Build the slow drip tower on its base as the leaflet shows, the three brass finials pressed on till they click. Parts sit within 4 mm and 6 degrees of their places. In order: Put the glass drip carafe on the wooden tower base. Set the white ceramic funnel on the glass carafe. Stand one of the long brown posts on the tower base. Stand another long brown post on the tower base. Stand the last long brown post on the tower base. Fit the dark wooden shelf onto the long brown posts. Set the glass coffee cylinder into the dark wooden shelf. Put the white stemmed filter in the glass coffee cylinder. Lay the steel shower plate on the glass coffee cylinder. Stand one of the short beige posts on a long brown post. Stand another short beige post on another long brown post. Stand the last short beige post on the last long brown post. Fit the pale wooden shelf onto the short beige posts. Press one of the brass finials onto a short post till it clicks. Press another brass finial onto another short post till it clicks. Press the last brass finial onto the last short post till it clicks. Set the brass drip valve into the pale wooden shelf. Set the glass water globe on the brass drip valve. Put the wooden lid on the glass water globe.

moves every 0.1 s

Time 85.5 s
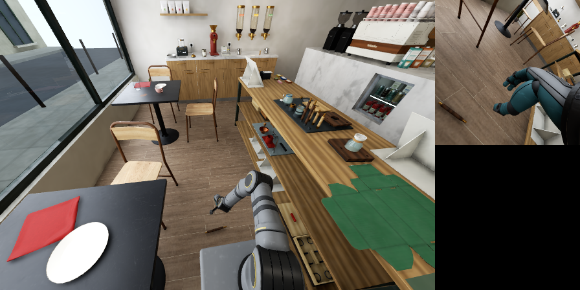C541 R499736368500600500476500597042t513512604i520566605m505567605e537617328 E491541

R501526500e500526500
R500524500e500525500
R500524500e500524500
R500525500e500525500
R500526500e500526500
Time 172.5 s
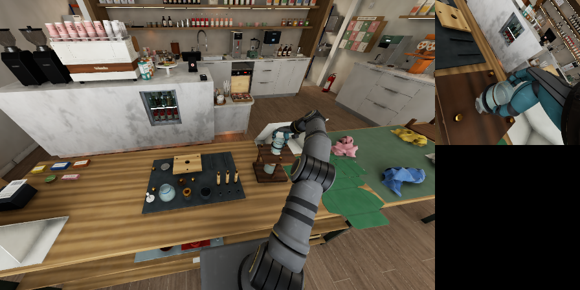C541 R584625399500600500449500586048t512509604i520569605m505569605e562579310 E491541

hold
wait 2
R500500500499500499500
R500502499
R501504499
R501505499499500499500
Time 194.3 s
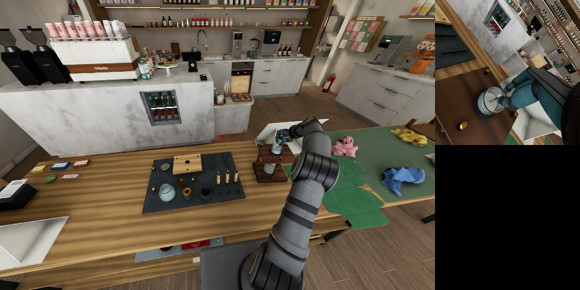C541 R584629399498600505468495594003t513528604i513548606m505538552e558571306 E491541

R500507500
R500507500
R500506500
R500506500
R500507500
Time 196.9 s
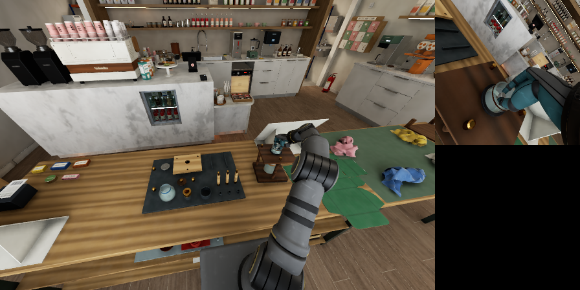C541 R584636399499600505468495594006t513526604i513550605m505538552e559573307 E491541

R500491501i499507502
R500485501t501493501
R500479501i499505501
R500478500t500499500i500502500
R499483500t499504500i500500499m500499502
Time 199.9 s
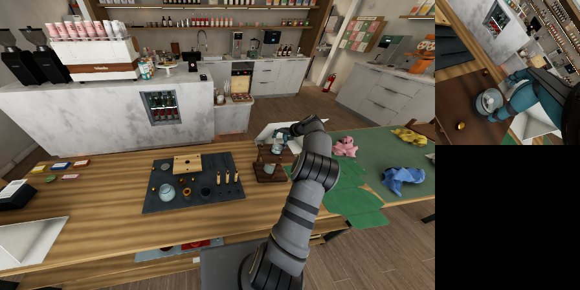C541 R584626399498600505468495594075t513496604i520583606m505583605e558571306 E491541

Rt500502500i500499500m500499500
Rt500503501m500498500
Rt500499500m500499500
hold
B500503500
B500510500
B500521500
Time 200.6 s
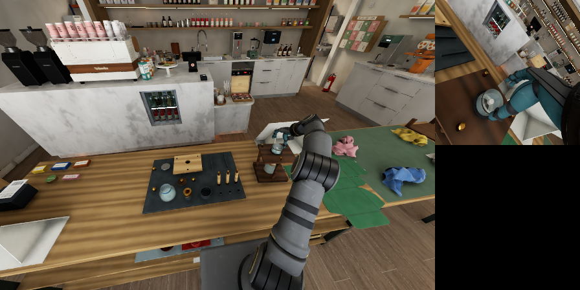C541 R584626399498600505468494594073t513497605i520582606m505582605e557571306 E491541

B500533500
B501543500
B501551500
B500558500
B500563500
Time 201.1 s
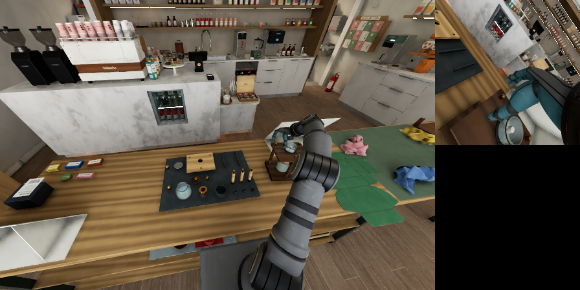C541 R584626399498600505468495594073t513497605i520582606m505582605e557571305 E491541

B501566500
B501567499
B501567499
B500564500
B500559500
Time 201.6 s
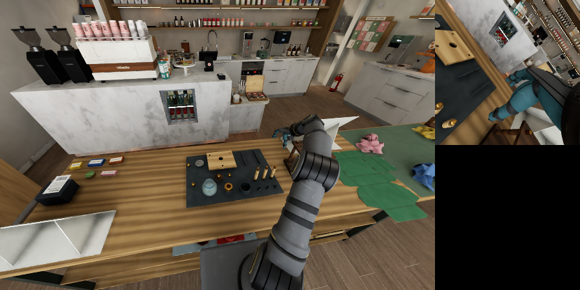C541 R584626399498600505468495594073t513497605i520582606m505582605e558571306 E491541

B500552500
B501544500
B501535500
B500524500
B500512500
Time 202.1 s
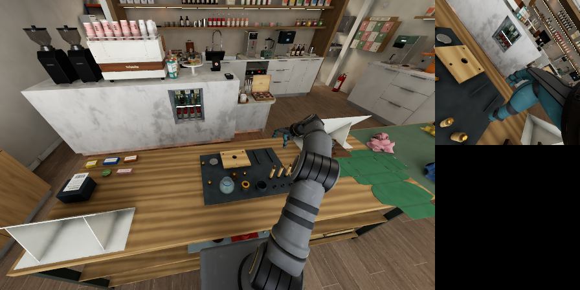C541 R584626399499600505468495594073t513497605i520582606m505582605e559571306 E491541

hold
hold
hold
R499499500
hold
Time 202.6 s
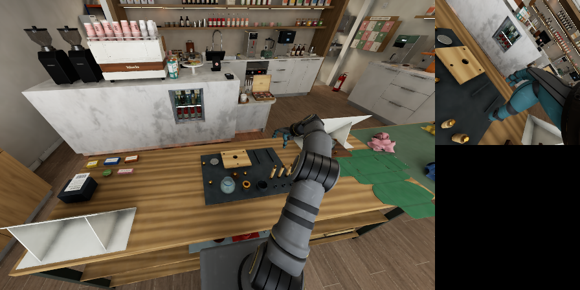C541 R584626399498600505468495594073t513497605i520582606m505582605e558571306 E491541

hold
R492498502
R483497503500499500500
R468503506500498500500
R456511509499498500500
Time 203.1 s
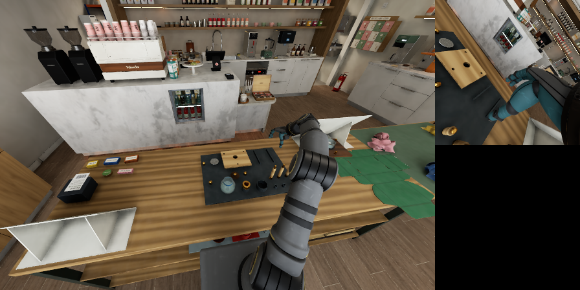C541 R578626401498600505467494594073t513497605i520582606m505582605e556570306 E491541

R445521511499497500500
R439528512499497499500
R437532512499496499500
R437534512499496499500
R438535512499496500500
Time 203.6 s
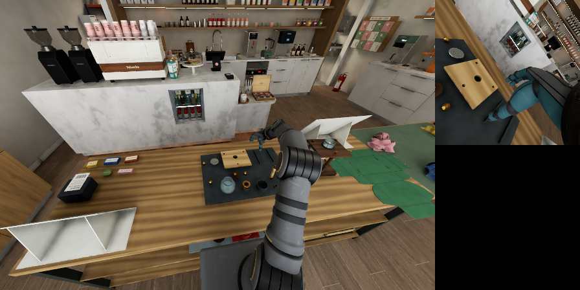C541 R553638406499600503462497592073t513497605i520582606m505582605e548569309 E491541

R438536512499496500500
R439537512499496500500
R439538512499496499500
R440538512500495499500
R440539511500495500500
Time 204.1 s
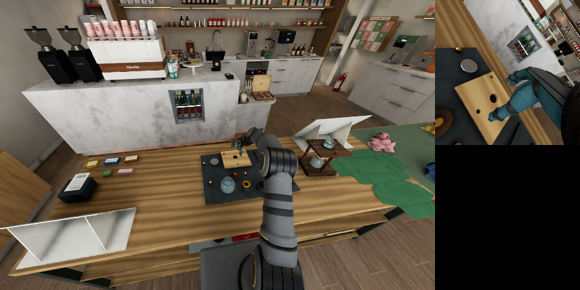C541 R528654412500600502456498590073t513497605i520582606m505582605e540575316 E491541

R441540511500496500500
R441541511499496500500
R443541511499496500500
R446540510
R454536509500497500500
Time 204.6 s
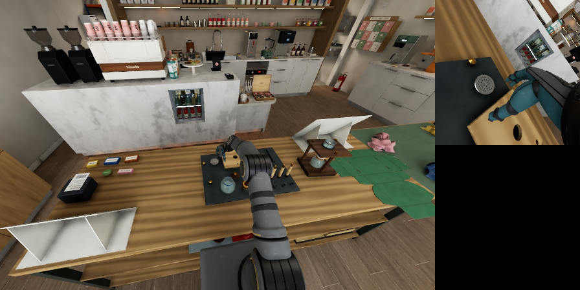C541 R504671417500600500451500587073t513497605i520582606m505582605e529589324 E491541

R463530507
R475523505
R484517502500499500500
R492510501
hold
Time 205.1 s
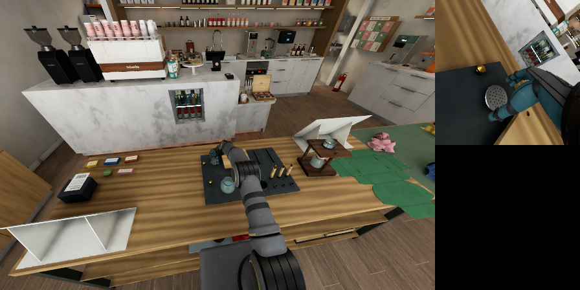C541 R495679419500600500450500586073t513497605i520582606m505582605e523600327 E491541

hold
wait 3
R501499500
R502499500
hold
hold
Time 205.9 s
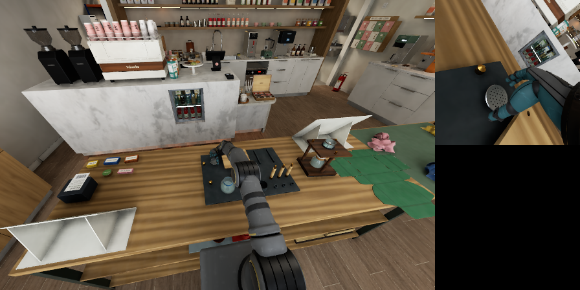C541 R495679419500600500450500586073t513497605i520582606m505582605e523601327 E491541

R501499500
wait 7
R500505500
R500510499
R500514499501500500500
R500514499
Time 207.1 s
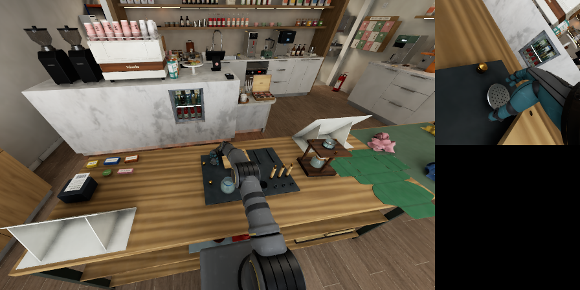C541 R495682419500600500450500586073t513497605i520582606m505582605e523602327 E491541

R500510499
hold
hold
hold
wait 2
Rt500504500i500496500m500495500
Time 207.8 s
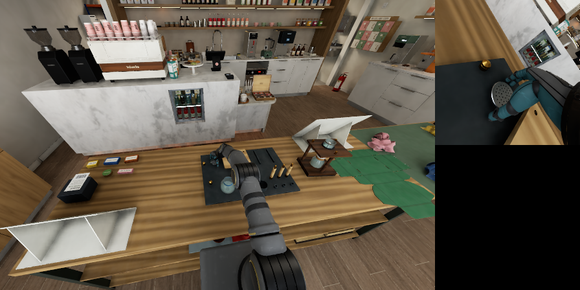C541 R495684418500600501450499586072t513497605i520582606m505582605e523604327 E491541

hold
Rm500495500
Rt500503500i500497500m501495500
Rt500503500i500497500m501495500
Rt500503500i500497500m500495500
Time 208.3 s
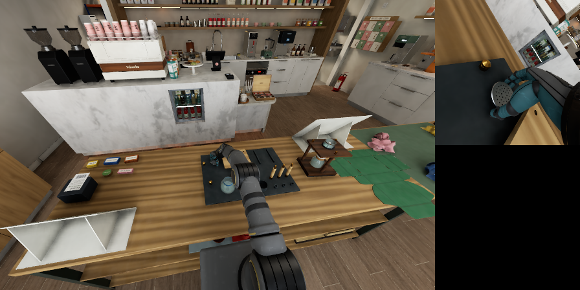C541 R495684418500600501450499586060t513503605i520576606m506573605e523604327 E491541

Rt500503500i500497500m500495500
Rt500503500i500497500m500495500
Rt500500499i500497500m500499500
Rt500498500i500497500m500501500
Ri500497500
Ri500497500
Ri500496500
Rt500499500
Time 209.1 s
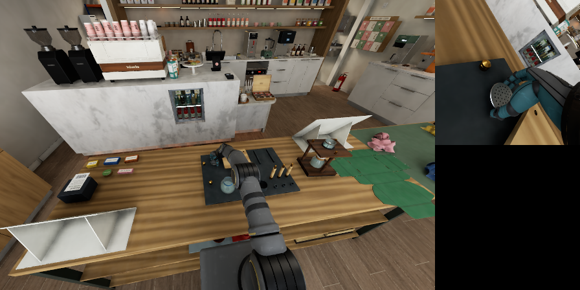C541 R495684418500600501450499586056t513501605i520569606m506571605e523604327 E491541

Ri500501500
Rt500505500i500499499m500497499
Rt500511500i500496499m500495499
Rt501514500i500494499m500493499
R501498500
R501492500t501514499i499491499m500493499
R500484500
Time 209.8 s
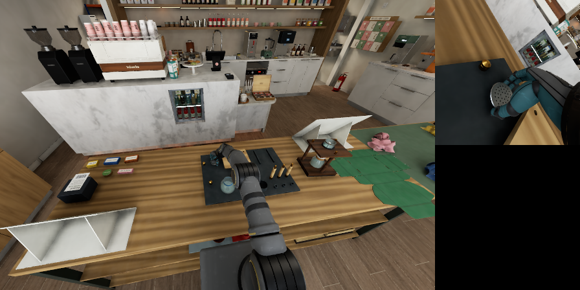C541 R495684418500600501450500586052t513504605i520569605m506569605e523603327 E491541

R500474500
R500467500i499492500
R501467500
R501472500
R501482500
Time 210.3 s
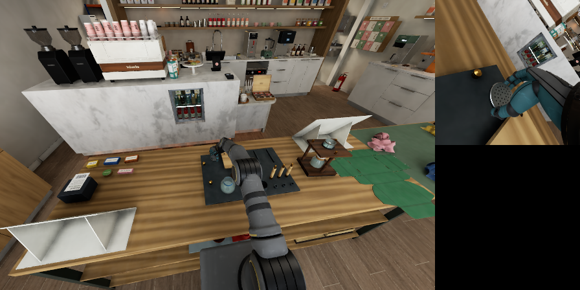C541 R495673419500600501450499586052t513504604i520568605m506568605e523596326 E491541

hold
hold
hold
hold
B500498500
B500492500
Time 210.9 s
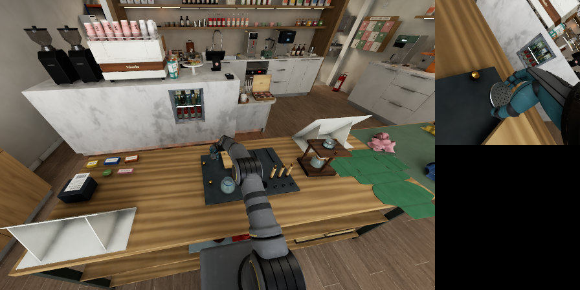C541 R495670419500600501450500586052t513504604i520568605m506568605e523594325 E491541

B500482500
B500472500
B500463501
B500456501
B500448500
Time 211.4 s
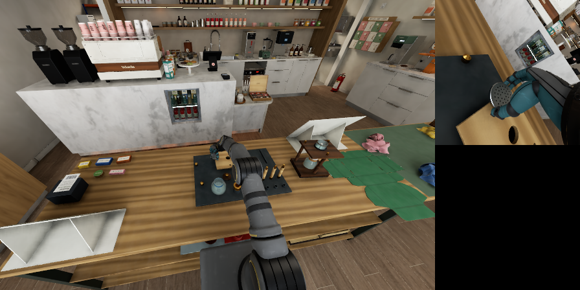C541 R496670419500600501450500586052t513504604i520568605m506568605e523594325 E491541

B500442500
B500437501
B500433501
B500430501
B500430501
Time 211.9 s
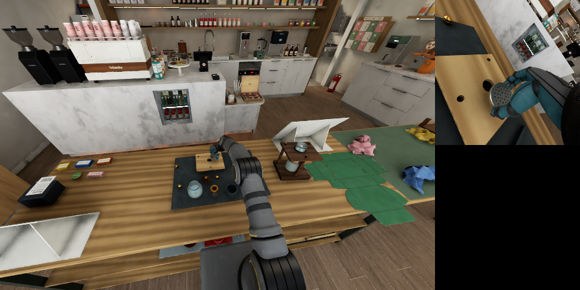C541 R495670419500600501450499586052t513504604i520568605m506568605e523594325 E491541

B500430501
B500432500
B500434500
B500439501
B500444501
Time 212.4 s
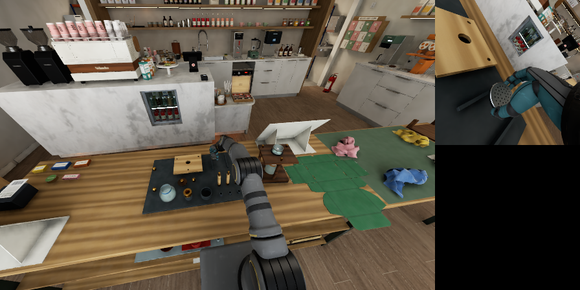C541 R495671419500600501450499586052t513504604i520568605m506568605e522595325 E491541

B500451501
B500459500
B500468500
B500476500
B500486500
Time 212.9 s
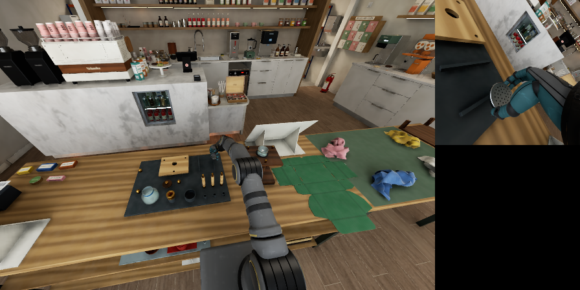C541 R495671419500600501450499586052t513504604i520568605m506568605e522595325 E491541

hold
hold
hold
hold
R502490499
